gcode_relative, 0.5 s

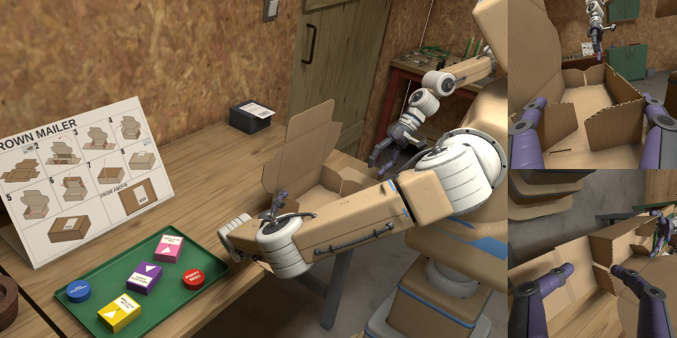R 320 -193 901, 14 64 -75, 23 72 66, 50, tips 0 -34 146, 0 33 146. L 376 100 873, -10 -99 -6, -99 10 -9, 126, tips 0 72 146, 0 -72 147. Base. Camera -99 960 1603, 51 -67 -54, -76 -64 8

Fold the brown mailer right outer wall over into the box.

T1 G91 G1 X-9.4 Y-116.2 Z-66.0 A17.3 B-0.9 C-8.0 S49.5
T2 G91 G1 X-0.7 Y-0.1 Z0.2 A0.1 B0.3 C-0.1 S125.0
